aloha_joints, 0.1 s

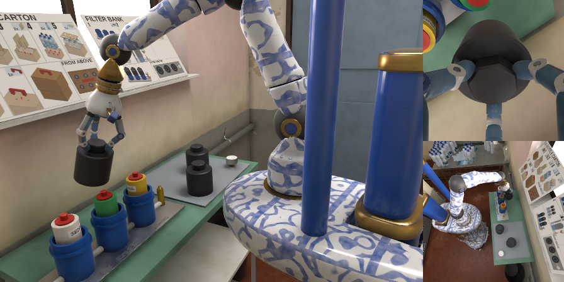R joints -12 18 29 103 -14 41 6, 478 306 283, 29 21 -93, 70 62 36, 43, tips 0 -29 146, 25 16 146, -25 15 146. Torso joints 566. Base. Camera -276 679 541, 64 -70 -32, -75 -66 -5
[-0.216, 0.306, 0.502, 1.795, -0.247, 0.722, 0.103, 0.30, 0.000, -0.029, 0.146, 0.025, 0.016, 0.146, -0.025, 0.015, 0.146, 0.566, 0.000, 0.000, 0.000]

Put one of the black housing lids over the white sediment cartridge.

[-0.263, 0.329, 0.560, 1.745, -0.262, 0.758, 0.003, 0.20, 0.000, -0.005, 0.136, -0.002, -0.001, 0.130, 0.003, -0.002, 0.130, 0.566, 0.000, 0.000, 0.000]
